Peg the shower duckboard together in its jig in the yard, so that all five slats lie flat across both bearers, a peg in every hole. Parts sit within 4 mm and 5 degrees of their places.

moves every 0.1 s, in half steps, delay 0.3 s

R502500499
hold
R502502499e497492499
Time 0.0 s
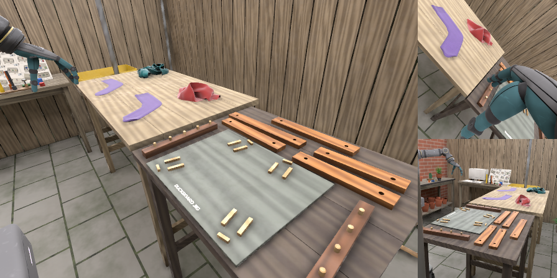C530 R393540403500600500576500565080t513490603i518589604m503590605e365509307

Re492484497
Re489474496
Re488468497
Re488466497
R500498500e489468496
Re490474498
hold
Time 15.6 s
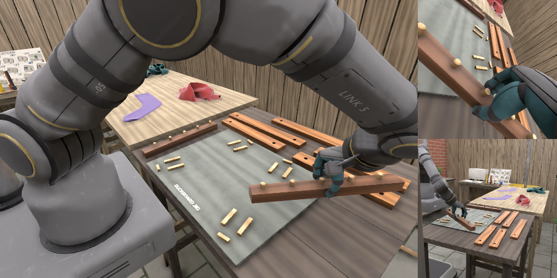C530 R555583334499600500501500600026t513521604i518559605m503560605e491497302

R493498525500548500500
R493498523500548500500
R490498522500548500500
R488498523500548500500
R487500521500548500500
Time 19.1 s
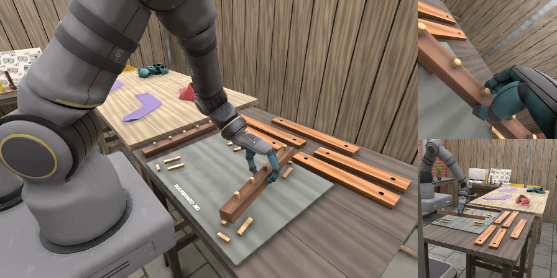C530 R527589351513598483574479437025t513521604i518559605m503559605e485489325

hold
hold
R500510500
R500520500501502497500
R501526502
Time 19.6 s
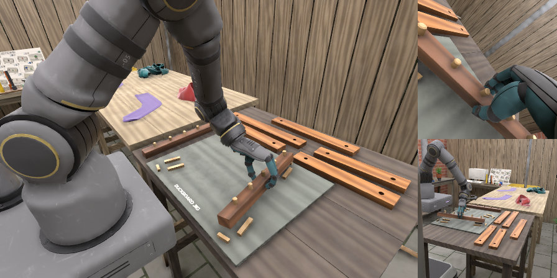C530 R527592351513598483574479436025t514521605i518559605m503559605e487491326

R501522502
R502518504501500497500
R504512505503500497500
R504510505505500496500
R502508504507500495500
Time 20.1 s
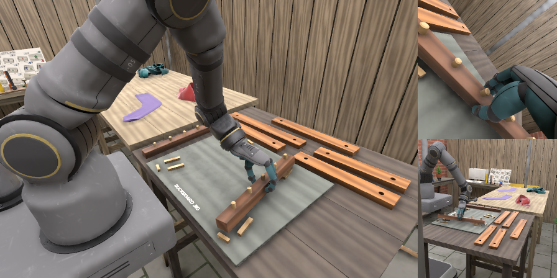C530 R527596351514598483574478436025t514520605i517559605m503559605e489493328

R495506504505500498500
R494504507507500501500
R495504504511500510500
R502504499516500517500
R504506494519500524500
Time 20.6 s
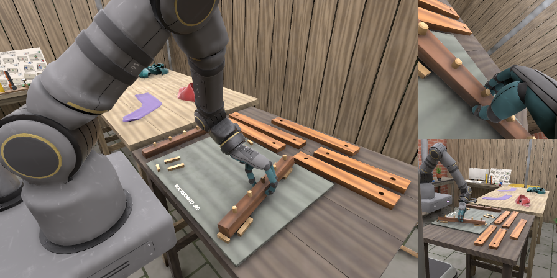C530 R527598352516598486573478435025t513521605i517559605m503559605e490495328

R506506493519498524500e497490453
R507504495516500517500e499494463
hold
R502500499504500505500t500510498
hold
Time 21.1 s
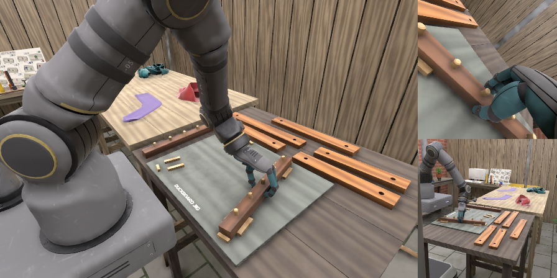C530 R527599352505600496575493434025t513521605i518559605m503560605e489492323

hold
hold
Rt501505499i500496499m500498499
Rt500501500i500501500m500501500
R499498498t500499500
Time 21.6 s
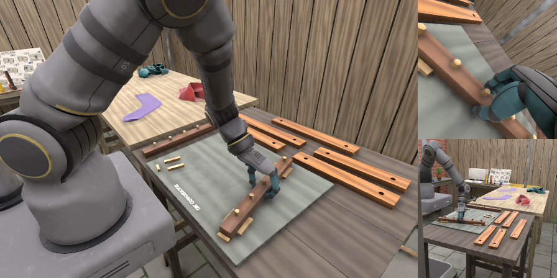C530 R527599352501600500575499434027t513520605i518560605m503560605e489492320

Rt500498500i500502500m500502500
R500496500t500498500i500502500m500502500
R500494500t500497500i500503500m500503500
R500486500t500497500i500502500m500502500
R500474500m500501500
R496448506
R488426516
R467432545500504500500
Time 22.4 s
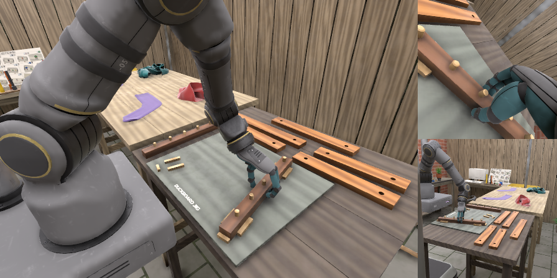C530 R527598351501600500575499434034t513516605i518563605m503563605e489491320

R444452577500506500500
R428478601498508501500
R420492611498510501500
R417498615501510502500
R416502613501510502500e522542575
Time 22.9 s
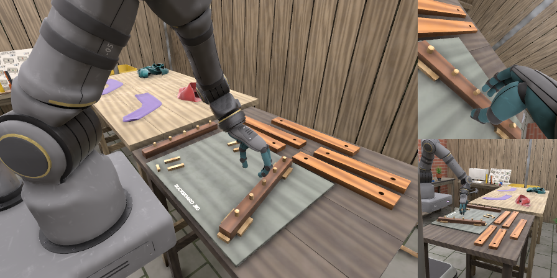C530 R522586359501600500574499432035t512516605i518563605m503563605e481485321

R416502613501508502500e517546580
R416502613501508502500
R415500616500508500500
R414502614500510500500
R414502614500510500500
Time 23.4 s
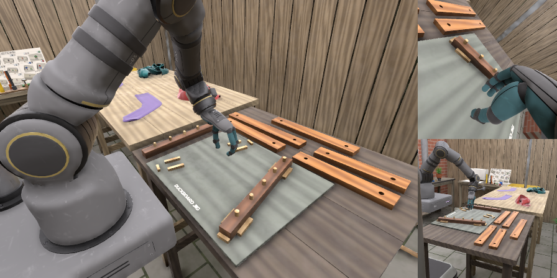C530 R505586383501600500569499428035t512515605i518563605m503563605e485492336

R416502613501508502500
R416502613501508502500
R416502613501508502500
R416502613502508499500
R422502606502508499500
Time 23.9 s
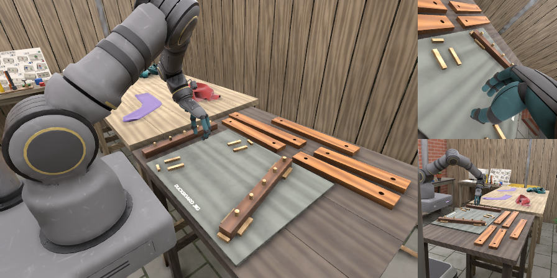C530 R488586406500600499564499423035t512515605i518563605m503563605e483502355

R444500577
R468500542
hold
hold
hold
